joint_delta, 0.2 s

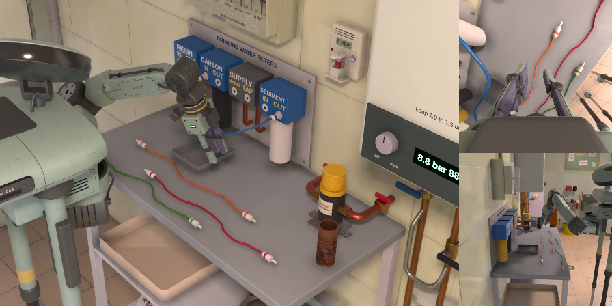R joints -66 102 53 125 -111 -97 -3, 603 -27 159, 29 -14 -95, -87 -46 -19, 30. Torso joints 587. Base. Camera -373 -1306 1190, 53 66 -54, 78 -62 0

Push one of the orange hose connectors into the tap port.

R551479539515516528547500 B500500500
